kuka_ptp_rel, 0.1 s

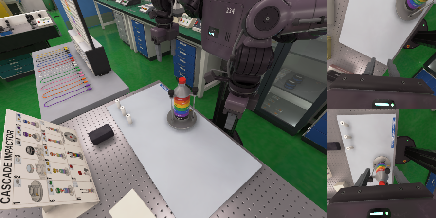R joints 141 31 -112 124 -69 38 88, 363 -87 334, 1 1 -100, -100 -7 -1, 67. L joints 144 63 -136 124 -82 20 77, 390 298 263, 0 0 -100, -91 -41 0, 35. Torso joints 762. Base. Camera 728 465 652, -36 -62 -70, -82 56 -7

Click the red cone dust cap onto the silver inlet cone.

R: PTP_REL {A1 0.83, A2 1.68, A3 -0.87, A4 0.56, A5 -0.73, A6 0.17, A7 -1.64}
L: PTP_REL {A1 0.02, A2 -0.09, A3 0.05, A4 -0.07, A5 -0.04, A6 0.10, A7 -0.01}
